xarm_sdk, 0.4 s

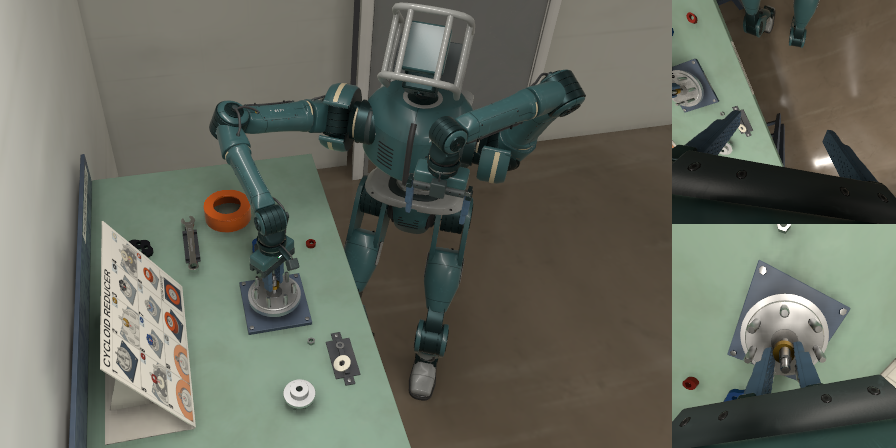R 488 -246 82, 0 0 -100, 93 -37 1, 27. L 401 113 346, 0 0 -100, 0 100 0, 110. Base. Camera 1600 222 1408, -70 -20 -68, -29 96 3
right.set_servo_cartesian([488.3, -246.2, 81.7, 179.7, 0.0, 68.5])
right.set_gripper_position(206)
left.set_servo_cartesian([400.9, 112.9, 346.3, -180.0, 0.0, -180.0])
left.set_gripper_position(850)
base.move(0.0, 0.0, 0.0)

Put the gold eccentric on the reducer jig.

right.set_servo_cartesian([488.2, -246.1, 70.8, 179.7, 0.0, 68.5])
right.set_gripper_position(2)
base.move(0.0, 0.2, 0.0)
